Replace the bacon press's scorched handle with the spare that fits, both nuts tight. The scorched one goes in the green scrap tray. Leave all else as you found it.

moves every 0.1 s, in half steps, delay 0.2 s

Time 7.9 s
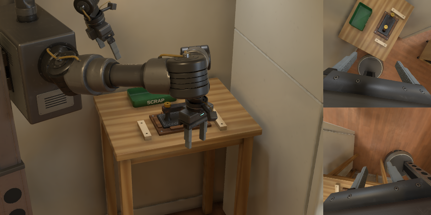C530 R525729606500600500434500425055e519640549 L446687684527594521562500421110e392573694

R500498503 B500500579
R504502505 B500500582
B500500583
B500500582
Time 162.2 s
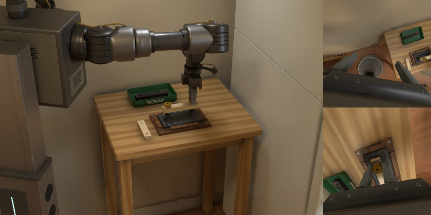C530 R525755709500600500499500400027e539663655 L394687711507594534598500480110e348572685

R497500500500614500500e500500503
R498500501500612500500
R498500501500612500500
R498500501500614500500
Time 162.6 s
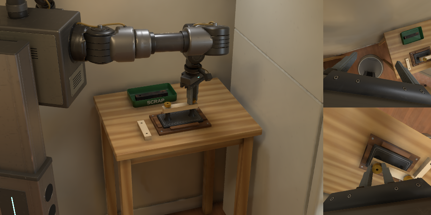C530 R525755709500600500428500431027e539664655 L394687711507594534598500480110e348572685

R498500501500614500500
R498500501500614500500
R498500501500614500500e500500500
R498500501500612500500
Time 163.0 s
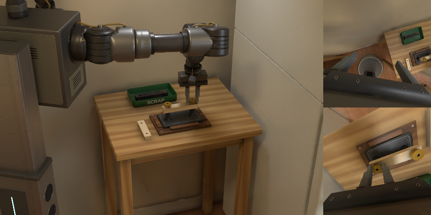C530 R524755708500600500400500504027e539666654 L394687711507594534598500480110e348572685

R498500501500594500500
R498500501500574500500
R500500500500544500500
hold
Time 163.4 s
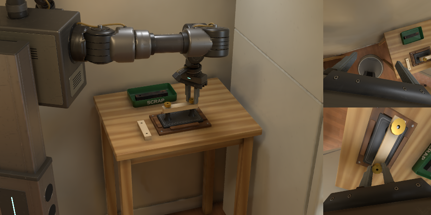C530 R524755709500600500428500569027e539666654 L393687711507594534598500480110e348572685

hold
hold
R500500500500472500510
R500500500500442500509
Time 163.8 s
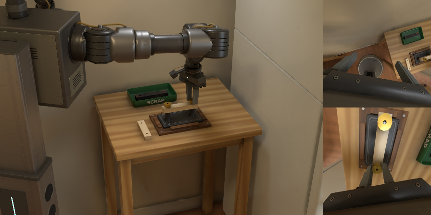C530 R524755709500600500437500578027e539666654 L393687711507594534598500480110e348572685

R500500500500412500500
R500500500500394500500e500492503
R498498501500386500500
R498498501500384500500
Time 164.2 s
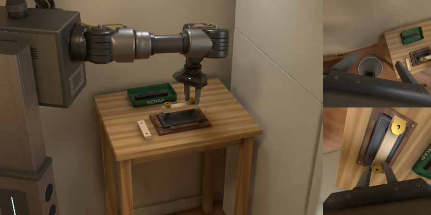C530 R524755709500600500409500542036e539666654 L393687711507594534598500480110e348572685

R500500500500384500500
R500500500500382500500
R500500500500382500500e500492503
R500500500500384500500 Le498502497
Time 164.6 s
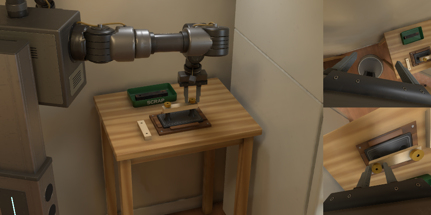C530 R524755709500600500407500462036e539665654 L393687711507594534598500480110e349572685

R500500500500384500500e500490503
R499500498500384500500 Le496502498
R498498501502382499500
R500500500500384500500e500492500
